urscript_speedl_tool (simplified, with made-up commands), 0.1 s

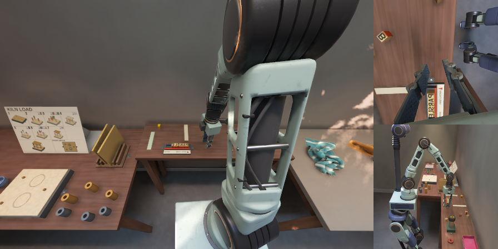R 110 575 399, -1 100 0, 25 0 -97, 34. Base. Camera 659, 0 73 68, 100 0 0

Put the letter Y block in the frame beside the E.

speedl(in_tool([0.236, 0.095, -0.001, 0.00, 0.00, -0.32]), a=5)
rq_move(192)
set_base([0.000, 0.000, 0.00])
